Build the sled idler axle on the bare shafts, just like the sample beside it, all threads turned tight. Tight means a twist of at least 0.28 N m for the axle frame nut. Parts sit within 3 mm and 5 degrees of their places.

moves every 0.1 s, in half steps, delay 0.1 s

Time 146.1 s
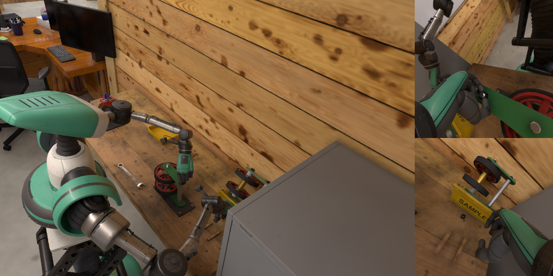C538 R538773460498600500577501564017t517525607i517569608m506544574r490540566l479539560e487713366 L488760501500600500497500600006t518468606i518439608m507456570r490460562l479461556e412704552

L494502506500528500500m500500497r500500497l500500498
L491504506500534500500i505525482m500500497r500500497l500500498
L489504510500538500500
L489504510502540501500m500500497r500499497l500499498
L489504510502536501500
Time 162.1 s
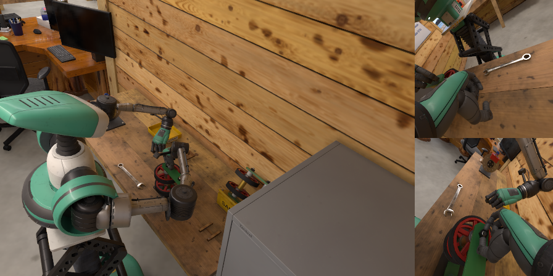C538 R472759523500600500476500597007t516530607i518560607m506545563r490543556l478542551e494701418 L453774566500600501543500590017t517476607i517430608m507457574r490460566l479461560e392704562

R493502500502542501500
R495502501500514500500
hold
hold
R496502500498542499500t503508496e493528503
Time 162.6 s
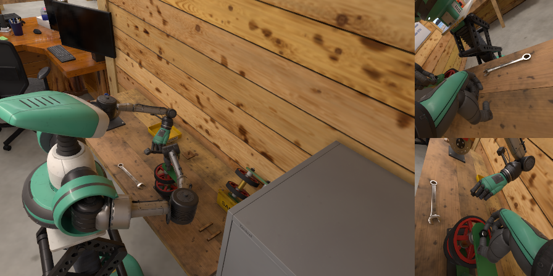C538 R472759523500600501495499600007t516530607i518560607m506545563r490543556l478542551e494703417 L453774566500600501543499590017t517476607i517430608m507457574r490460566l479461560e391704562

R499502497497584501500
R499500497500600500500
R498500499499602497500
R497500498498604499500
R496500500498604499500e462506575
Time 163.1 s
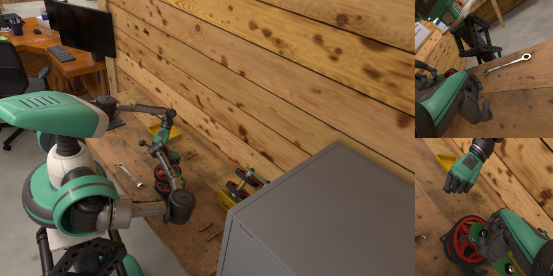C538 R472759522499600500565501576007t517531607i518561607m506545563r490543556l478542551e489710426 L453774566500600501543499591017t517476607i517430608m507457574r490460566l479461560e391704562

R497500501498602499500
R497500501499602497500t501506498i501494498e449498581
R497500501498604499500t500502499i500498499e446482582
R496500502498596499500t500499500i500501500e448468574
R499500502498560499500t501498500i500501500
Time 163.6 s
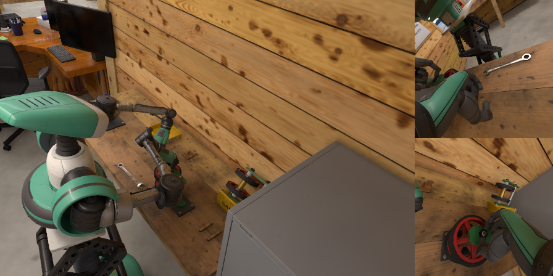C538 R471759521499600501600501493007t517531607i518561607m506545563r490543556l478542551e477707445 L453774566500600501543499591017t517476607i517430608m507457574r490460566l479461560e391704562

R502498501498524499500t501497500i500502500
R501498498t501497500i500502500
Rt500496500i499505500m500500502r500499501l500499501
Rt500497499m500499506r500500503l500500503
Rt500499499m500500506r500498506l500499504
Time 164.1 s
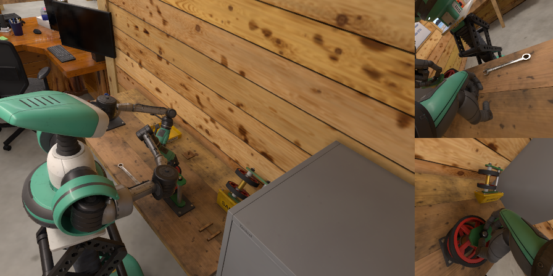C538 R471759521499600500597501475015t517525607i517567607m506544565r490542557l478541552e475707448 L453774566500600501543499591017t517476607i517430608m507457574r490460566l479461560e391704562

R500502500500476500500m500500506r500499503l501498506e517488487
R498504499500432500500m500500505r500497504
R499502497500400500500i500501500m500499504r500498504l500500502
R501500498502390501500m500499503l500500502e563474423
R503500499502390501500
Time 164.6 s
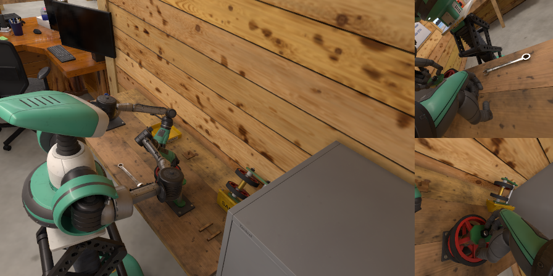C538 R471760521500600499596500527015t517525606i517568607m506543573r490539564l478540558e486702436 L453774567500600500543500591017t517476607i517430608m507457574r490460566l479461560e391705562

R502500501502390501500m500500501r500501501e547478418
R502498504502390501500r500501501
R502498504501392503500i500500501l501499501
R501500503501400503500e519476458
R501500503501410503500
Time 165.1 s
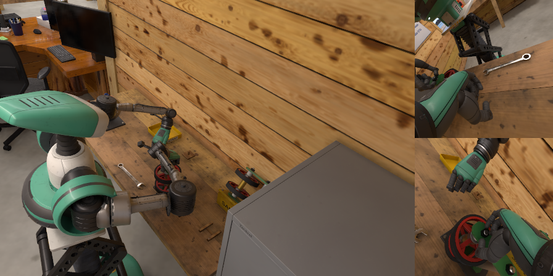C538 R471760522500600499520501598015t517525606i517568607m506543574r490540566l479539560e495696419 L453774566500600501543499590017t517476607i517430608m507457574r490460566l479461560e391704562

R502500504502418501500
R502498504503422502500t500505500i500495500
R501500503502422501500
R498500503502422501500i501495500
R496498502502446501500t500502500i500497500
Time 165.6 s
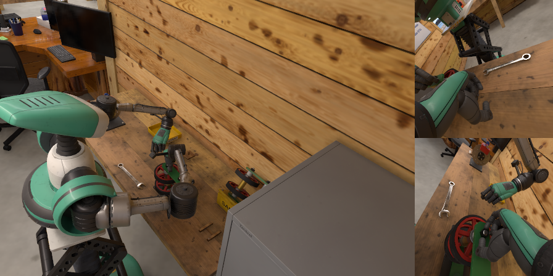C538 R471760522500600500449500586009t517530606i518563608m506543574r490540566l479539560e494701421 L453774566500600501543499591017t517476607i517430608m507457574r490460566l479461560e391705562

R497498501t500501500i500498500
R501500498500524500500t500499499i500498499l500500499e504506486
R501500498500562500500t500503498i501496498m500500497r500500498l500500498
R502500497500580500500t500507497i501493496r500500497l501500497e511482474
R500498496498582499500i501493496m500500497r500500497
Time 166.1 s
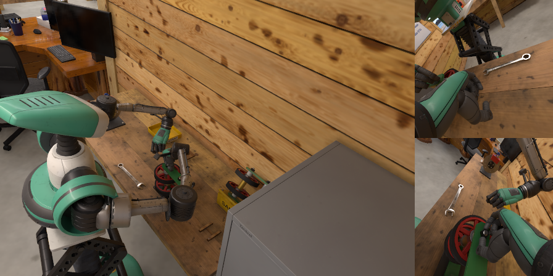C538 R471760522500600500474500597006t517531606i518561607m506543572r490540564l479539558e494701418 L453774566500600501543500591017t517476607i517430608m507457574r490460566l479461560e391704562

R500498496498582499500t501508497i502491496m500500497r500500497l501501497
R499500497500588500500m500500497r500500497
R499498497500598500500m500500497l500500498
R498498496500606500500i501492497m500500497r500500497l500500498
R498498496499610497500t501505497m500500497l500500498e469514570
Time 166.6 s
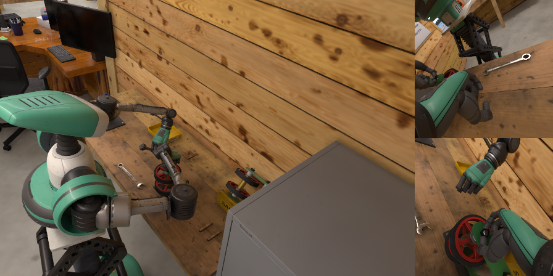C538 R471760522499600500547501588005t517532606i519561607m506543568r490540560l479539555e493702423 L453774566500600501543500591017t517476607i517430608m507457574r490460566l479461560e392704562

R498500496499610497500t501504498i500493497m500500497r500501497l500501498
R497500498498612499500t501503498m500500497l500501498
R497500498497612501500t500502499i500496499m500500499r500500499l500500499e438524584
R495500497496612500500t500501500i501500500m500500502r500499501l500499501
R495500497497590498500t500499500i501501500e442506565
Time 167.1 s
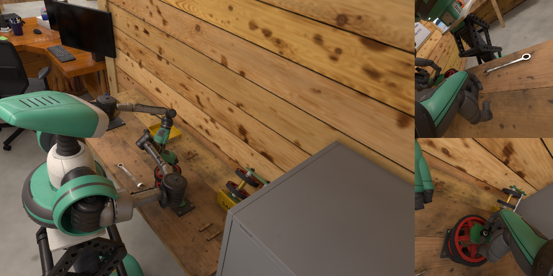C538 R471760521499600501600501496006t518532607i518561608m506543565r490540558l478540552e479708443 L453774566500600501543499591017t517476607i517430608m507457574r490460566l479461560e391704562

R498500496496548500500t500499499i501501499
R499500497t500497500i500502500
Rt500497500i500502500
R499500497500500500500t500494501i499505500m500500503r500500502l501500502
R498500499t499497500i498505500m500500505l501499502
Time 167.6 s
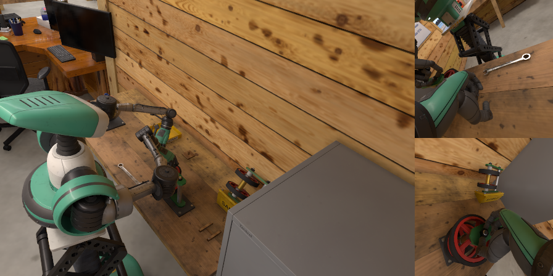C538 R470760521499600500597500475011t518528606i519564608m506543567r490540559l478539553e475707447 L453774566500600501543499590017t517476607i517430608m507457574r490460566l479461560e391704562

Rm500500506r500500505l501499503
Rl500500502
R500500500500494500500m500500503l500500502
R503500499500458500500r500500502l500500502
R504500500502414501500e556478445
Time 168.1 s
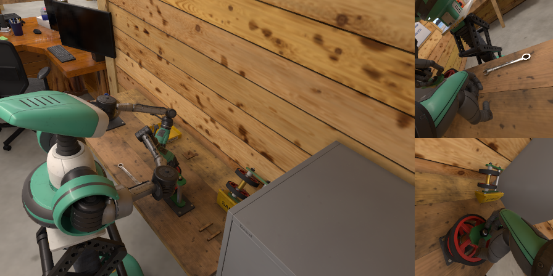C538 R470760521500600500598500480015t517526606i517568607m506543574r490539564l479539557e477707445 L453774567500600500543500591017t517476607i517430608m507457574r490460566l479461560e391704562

R504500500502390501500l500500502
R503500499500386500500r500501501e561472418
R502500501500384500500
R501500503501384503500e543480416
R501500503501390503500
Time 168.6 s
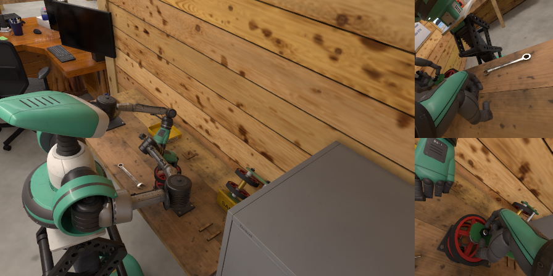C538 R471760521500600499569500572015t517526606i517569607m506543574r491540566l479539559e492700425 L453774566500600501543499591017t517476607i517430608m507457574r490460566l479461560e391704562

R501500503501396503500e522472452
R501500503501406503500i499500501
R502500504503416502500
R500500504503422502500
R500500504502422501500
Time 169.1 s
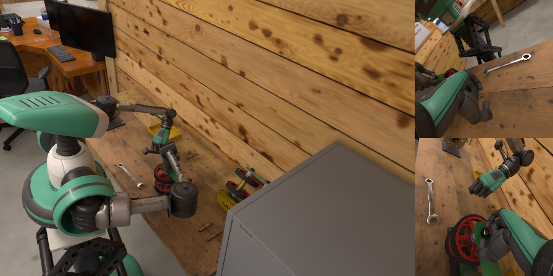C538 R471760522500600500488500599015t517526606i517568608m506543574r491540566l479539559e495697418 L453774567500600501543499591017t517476607i517430608m507457574r490460566l479461560e391705562

R498500503500420500500
R496500502500416500500
R496502502500406500500i500500501
R496502502500392500500t500502500i500498500
R495502501502386501500t501505500i501495500
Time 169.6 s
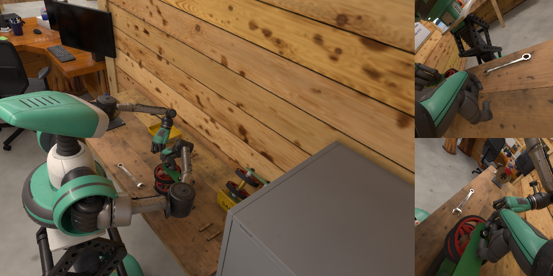C538 R471760523500600500421500561015t517526606i517568608m506543574r491540566l479539559e488705431 L453774566500600501543499591017t517476607i517430608m507457574r490460566l479461560e391705562

R495502501502388501500i501495500
R496500500500422500500i501495500
Rt500500499i500499499
R501500498498524496500t499504498i500497498m500500497r499500498l500501498e522498476
R504500500498574496500t500508496i501494496r500500497l501500497
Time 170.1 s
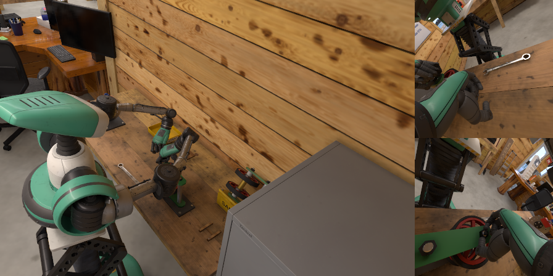C538 R470760523499600500400499501010t518528606i518562607m506543574r491540566l479539559e479705445 L453774567500600500543500590017t517476607i517430608m507457574r490460566l479461560e391705562

R507500497499604497500m500500497r500500497l501501497
R505498496501614498500t501509497i501493498m500500497r500500497l501501497e566498390
R500496496500608500500m500500497r500500497
R500496496500594500500i501492498m500500497r500500497l500500498
R499498497503586499500t502508497m500500497r500500497l500500498e524460456
